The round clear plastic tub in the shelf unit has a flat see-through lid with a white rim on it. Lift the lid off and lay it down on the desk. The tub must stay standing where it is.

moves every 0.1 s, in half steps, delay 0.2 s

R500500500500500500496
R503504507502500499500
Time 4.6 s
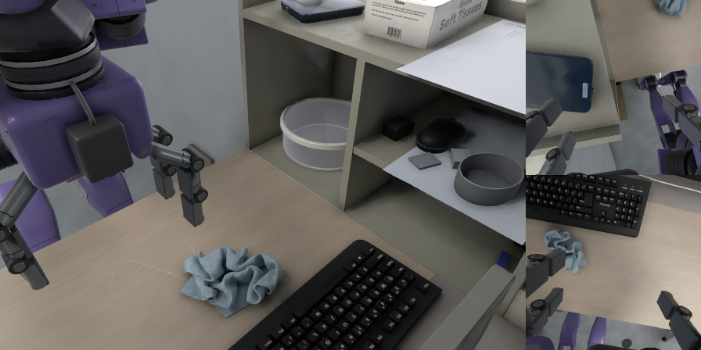C538 R467571315500600500425500434128e384523308 L504541431500600500425500434128e481502509

R507508521505500496486
R511516541509498492500
R515522554514498487474
R522528569517498484500
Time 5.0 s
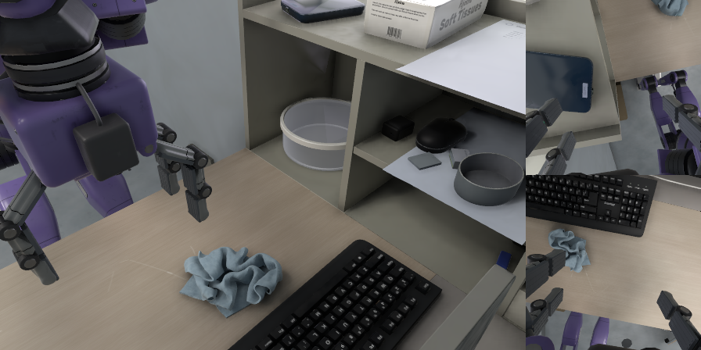C538 R468573320503600504425505434119e384525308 L504541431500600500425500434128e481502509

R527532580520496480487
R529532586522496480500e492526491
R530532587523496479483
R532532587523496477500
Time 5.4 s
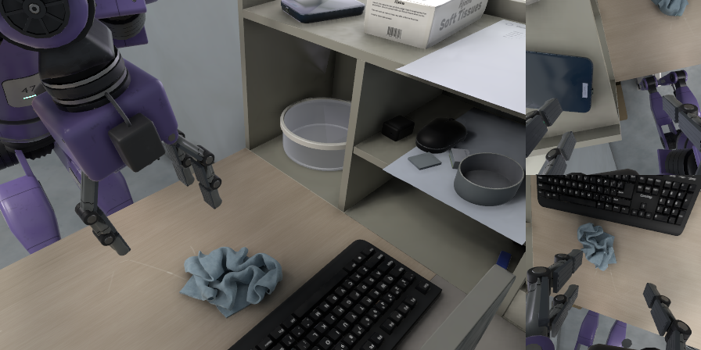C538 R474580337517597517428524434090e383530306 L504541431500600500425500434128e481502509

R532534587523496479482
R532532587522496480500
R532532588522496480483e512538497
R532530588523496479500
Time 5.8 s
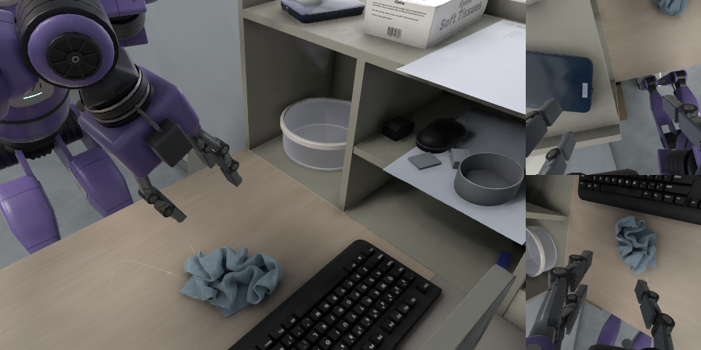C538 R481587356531589533436545438065e384539304 L504541431500600500425500434128e481502509

R533530586523496477483
R533530586523496477500
R535530585523496479500
R536530587522496480500e533554511
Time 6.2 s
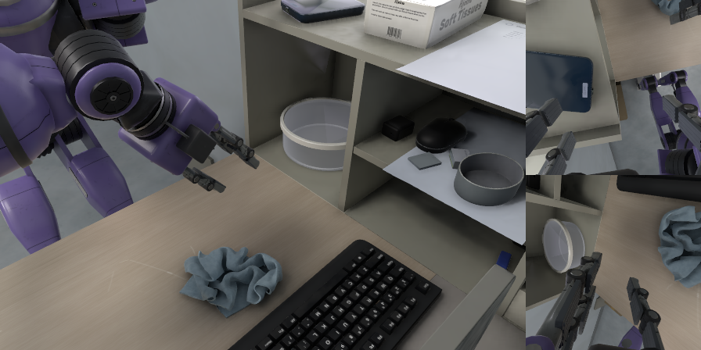C538 R488593375543577548446564445040e388549305 L504541431500600500425500434128e481502509

R536530587521498478500e535554515
R534528588523498477500e534560518
R534528588523496477500
R535526579520496480500
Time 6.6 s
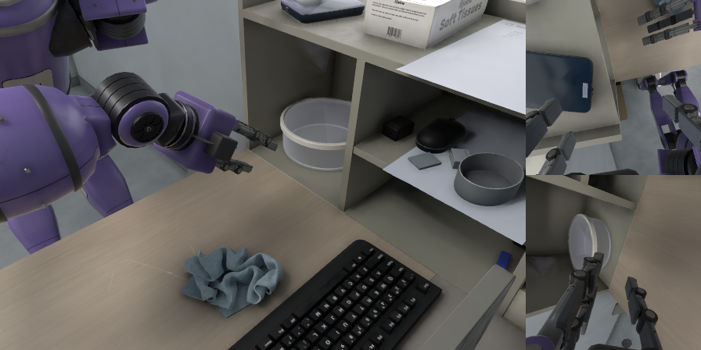C538 R495599392551563559457578454040e394558307 L504541431500600500425500434128e481502509

R531524570519498483500
R525518557515498485500
R518514540510498489500
R510510522506500493500
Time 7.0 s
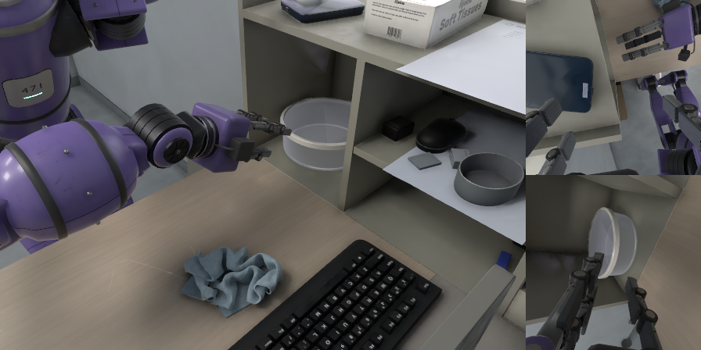C538 R502604409557546568470589466040e402572312 L504541431500600500425500434128e481502509

R504504509
hold
R500500500
hold
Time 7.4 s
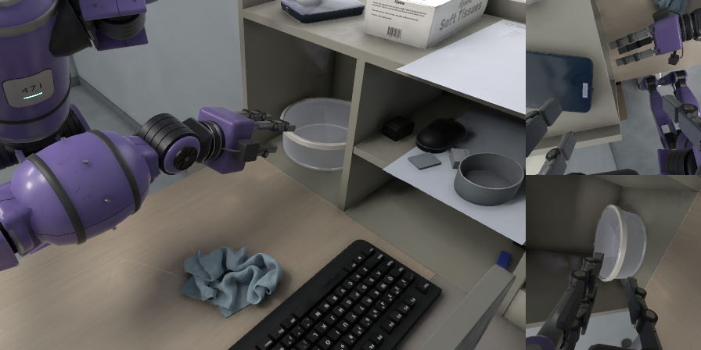C538 R504605413559541570474591469040e404578315 L504541431500600500425500434128e481502509

R508514509506502493500
R522534525515506485500
R527548536521508482500
R530548537522510480500
R528540534519508483500
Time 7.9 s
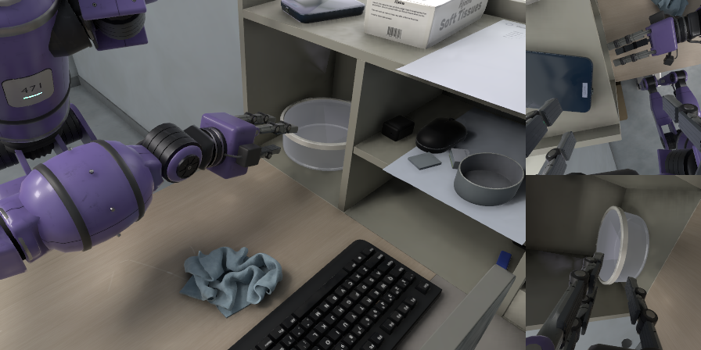C538 R507609416562534571478594474040e404585317 L504541431500600500425500434128e481502509

R524528529514506487500
R520516522508504492500
R516510517
R514504511
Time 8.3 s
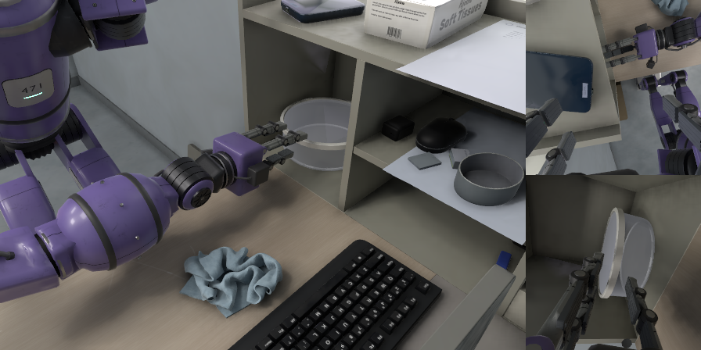C538 R513618424569515571490599489040e406601327 L504541431500600500425500434128e481502509

R510502509500502500500
R507500506
hold
hold
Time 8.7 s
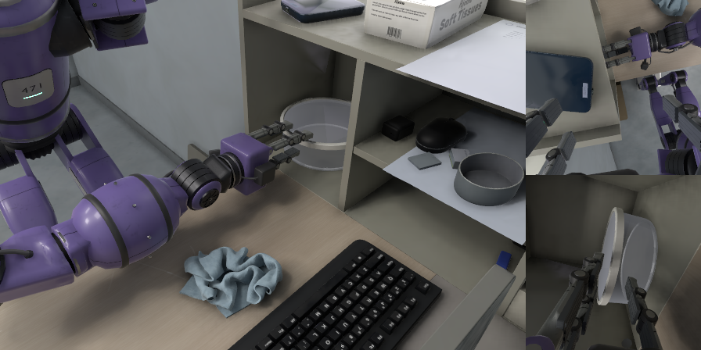C538 R515619426570514570490599490040e407603330 L504541431500600500425500434128e481502509

R500500500500500500460
hold
hold
hold
hold
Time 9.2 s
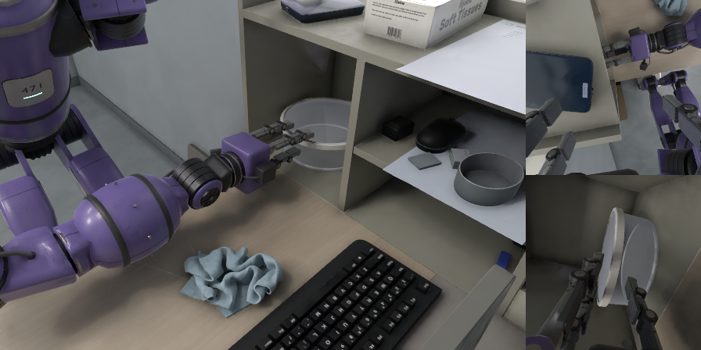C538 R516619427570514570490599490040e407604331 L504541431500600500425500434128e481502509

hold
hold
hold
R500502500
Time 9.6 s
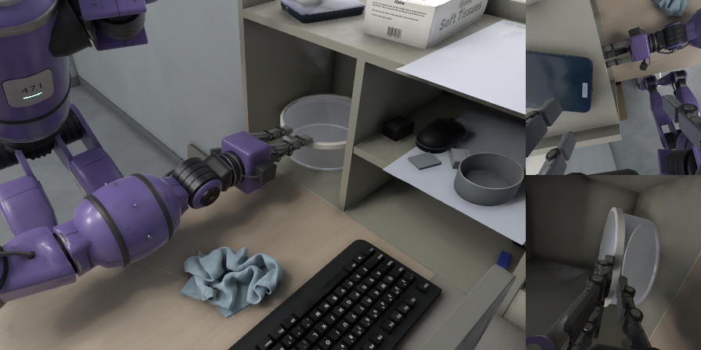C538 R516618427570514570491599490012e407604331 L504541431500600500425500434128e481502509

R499494498
R499484498
R499466498
R499456498
R500458496
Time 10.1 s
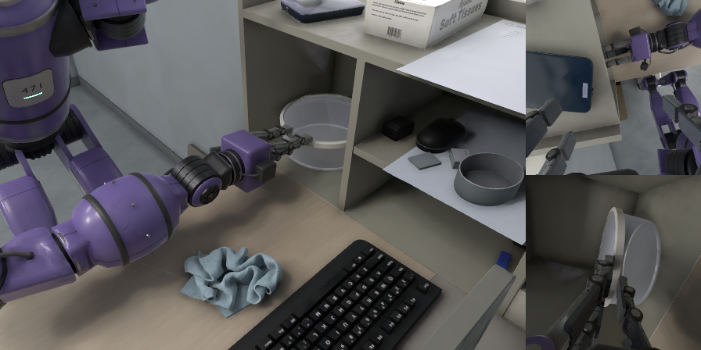C538 R516616426570515570490599490012e406605331 L504541431500600500425500434128e481502509

R499466494
R500480496e504482489
Re504486494
hold
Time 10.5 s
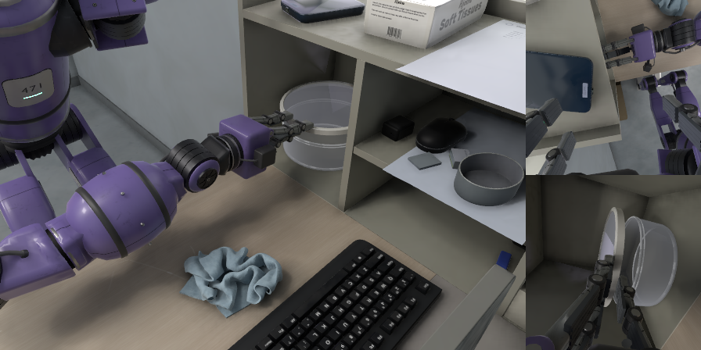C538 R516608425570515570490599489012e406604330 L504541431500600500425500434128e481502509

R500502500
R498502496
R487500486502500499500
R472500475
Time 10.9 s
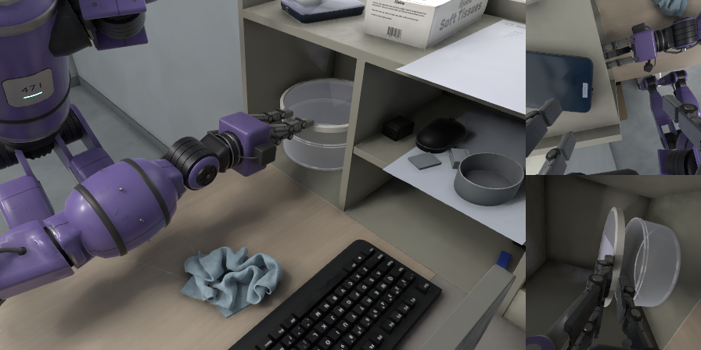C538 R516607425570514570490599490012e407603329 L504541431500600500425500434128e481502509

R457500462
R449500453
R441500445
R436498443
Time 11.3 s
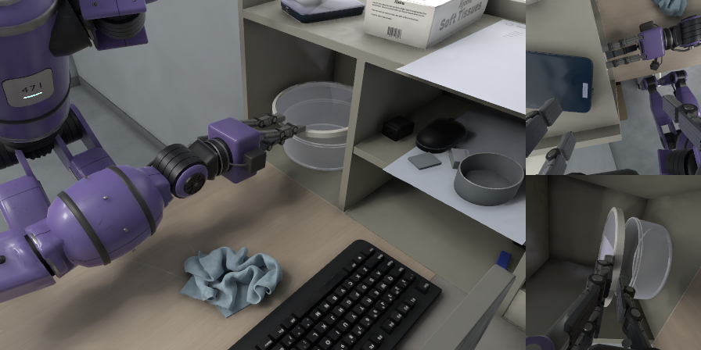C538 R509607418570514570490599490012e398600322 L504541431500600500425500434128e481502509

R436500443500498500500
R437500440e480342435
R438498438e471358449
R435498441e461392467
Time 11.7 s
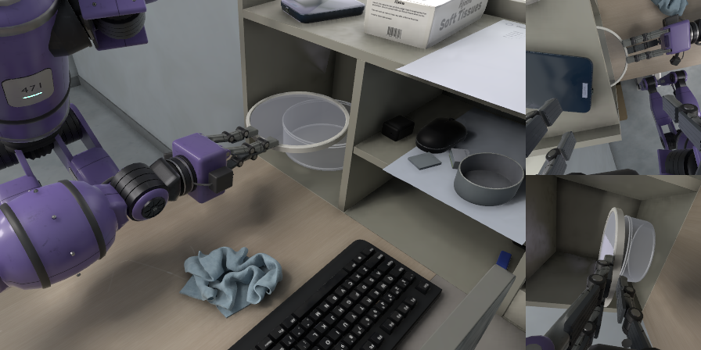C538 R495608405570513570491599491012e387579308 L504541431500600500425500434128e481502509

R435498441e452414475
R435500441e448426481
R437506440e446438487
R439516441499498503500e450448491
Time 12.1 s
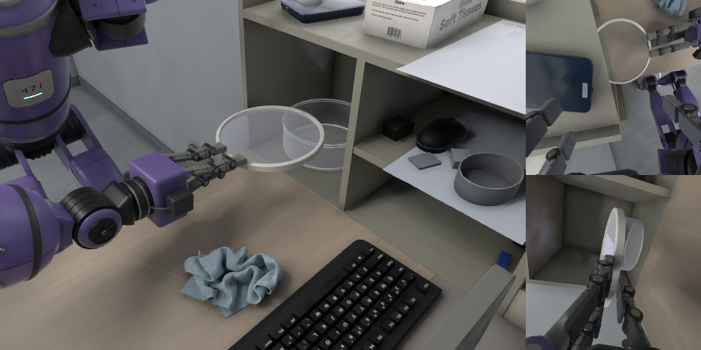C538 R480607392570513570491599490012e376560302 L504541431500600500425500434128e481502509

R444532448495498504500e461462495
R455548458493500505500e472482497
R472558471492500508500
R483560481492500508500
